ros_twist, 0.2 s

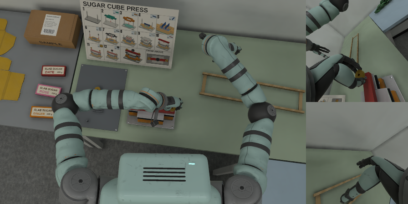R 616 -256 198, 0 0 -100, 44 -90 0, 81, tips 12 -11 103, 20 89 104, 6 90 105. L 391 -44 155, 1 -1 -100, -35 94 -1, 20, tips 12 -23 104, 21 -55 105, 5 -56 105. Base. Camera 83 21 1234, 29 1 -96, 4 -100 0

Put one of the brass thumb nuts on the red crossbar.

right_twist: {linear: {x: 0.000, y: 0.000, z: 0.000}, angular: {x: 0.00, y: 0.00, z: 0.00}}
right_gripper: {position: 0.081}
right_thumb: {thumb_x: 0.000, thumb_y: 0.000, thumb_z: 0.000}
right_index: {index_x: 0.000, index_y: 0.000, index_z: 0.000}
right_middle: {middle_x: 0.000, middle_y: 0.000, middle_z: 0.000}
left_twist: {linear: {x: -0.010, y: 0.005, z: -0.021}, angular: {x: -0.07, y: -0.06, z: 0.01}}
left_gripper: {position: 0.005}
left_thumb: {thumb_x: 0.000, thumb_y: 0.000, thumb_z: 0.000}
left_index: {index_x: 0.000, index_y: 0.000, index_z: 0.000}
left_middle: {middle_x: 0.000, middle_y: 0.000, middle_z: 0.000}
cmd_vel: {linear: {x: 0.000, y: 0.000}, angular: {z: 0.00}}
